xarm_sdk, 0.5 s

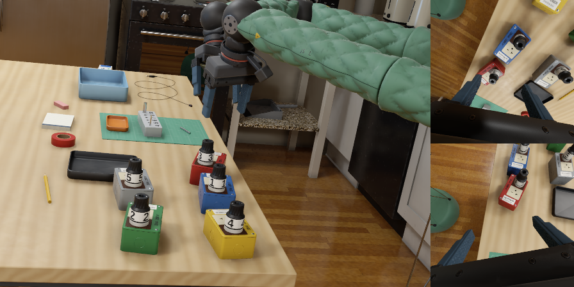R 784 -259 968, 4 55 -84, 96 20 18, 110. L 859 14 1016, -3 -25 -97, 97 21 -8, 76. Camera 1356 1364 1442, -32 -89 -33, -95 29 14
right.set_servo_cartesian([783.8, -258.6, 967.8, 167.7, -31.0, 108.3])
right.set_gripper_position(850)
left.set_servo_cartesian([859.2, 13.7, 1016.4, -175.1, 14.0, 103.5])
left.set_gripper_position(587)

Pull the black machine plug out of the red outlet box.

right.set_servo_cartesian([795.6, -192.7, 937.7, 172.5, -39.5, 86.1])
left.set_servo_cartesian([859.6, -32.6, 982.1, -177.4, 17.8, 82.6])
